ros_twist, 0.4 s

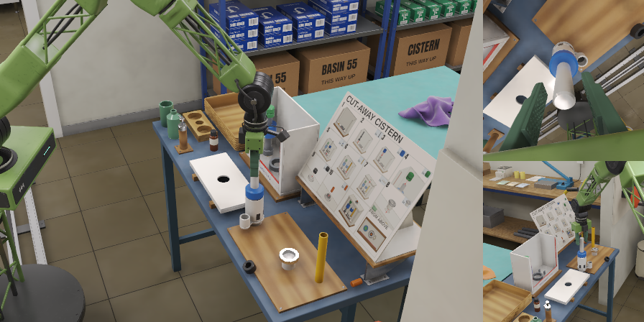R 880 -47 979, 0 0 -100, 0 -100 0, 48. Base. Camera 961 -1389 1908, -7 83 -56, 100 9 0

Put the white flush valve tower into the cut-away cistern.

twist: {linear: {x: 0.000, y: 0.000, z: 0.002}, angular: {x: 0.00, y: 0.00, z: 0.00}}
gripper: {position: 0.000}
cmd_vel: {linear: {x: 0.000, y: 0.000}, angular: {z: 0.000}}
